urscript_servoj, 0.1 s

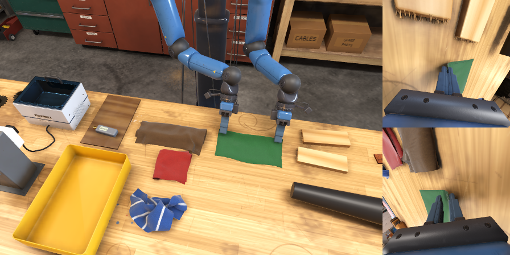R joints -52 13 89 -28 -83 -34, 472 117 902, 55 -6 -83, -83 8 -55, 18. L joints 24 -5 111 16 -77 -119, 493 338 902, 54 -5 -84, 84 -8 54, 2. Torso joints 739. Camera 1181 131 1799, -61 -13 -78, -16 99 -4
servoj([-0.9065, 0.2349, 1.5455, -0.4879, -1.4564, -0.5928]) # right
rq_move(206) # right
servoj([0.4265, -0.0867, 1.9349, 0.2760, -1.3421, -2.0829]) # left
rq_move(248) # left
set_torso([0.739])

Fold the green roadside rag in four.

servoj([-0.9069, 0.2360, 1.5509, -0.4879, -1.4621, -0.5963]) # right
rq_move(198) # right
servoj([0.4278, -0.0858, 1.9411, 0.2759, -1.3498, -2.0817]) # left
rq_move(205) # left
